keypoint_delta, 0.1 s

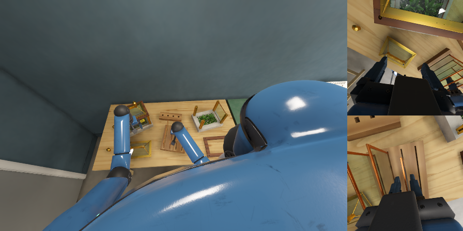R 32 852 369, 4 97 23, 99 0 -16, 27. L -276 739 352, 0 100 0, 89 0 46, 94. Base. Camera 957, 0 84 54, 100 0 0

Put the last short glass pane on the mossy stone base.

R500514499500501500500501500 L500500500
